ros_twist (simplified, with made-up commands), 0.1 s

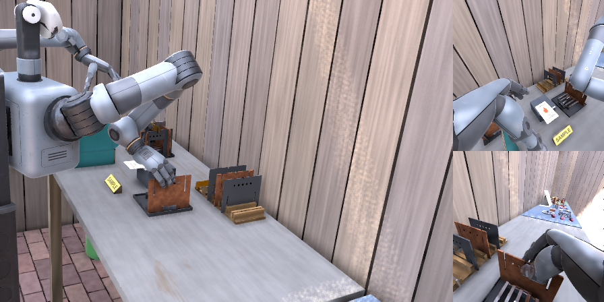R 395 -232 117, 49 -23 -84, -25 -96 12, 1, tips 17 36 124, 24 55 125, 6 52 125, -13 50 121. L 418 165 331, -21 -41 -89, -86 51 -4, 96, tips 17 13 122, 29 -106 123, 6 -107 125, -18 -107 121. Camera -645 -1295 751, 74 59 -33, 65 -75 10

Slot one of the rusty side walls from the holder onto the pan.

right_twist: {linear: {x: 0.000, y: 0.000, z: 0.000}, angular: {x: 0.00, y: 0.00, z: 0.00}}
right_gripper: {position: 0.006}
right_thumb: {thumb_x: -0.001, thumb_y: -0.025, thumb_z: 0.000}
right_index: {index_x: 0.006, index_y: 0.027, index_z: 0.000}
right_middle: {middle_x: 0.000, middle_y: 0.036, middle_z: 0.000}
right_ring: {ring_x: -0.006, ring_y: 0.032, ring_z: 0.000}
left_twist: {linear: {x: 0.000, y: 0.000, z: 0.000}, angular: {x: 0.00, y: 0.00, z: 0.00}}
left_gripper: {position: 0.096}
left_thumb: {thumb_x: 0.000, thumb_y: 0.000, thumb_z: 0.000}
left_index: {index_x: 0.000, index_y: 0.000, index_z: 0.000}
left_middle: {middle_x: 0.000, middle_y: 0.000, middle_z: 0.000}
left_ring: {ring_x: 0.000, ring_y: 0.000, ring_z: 0.000}
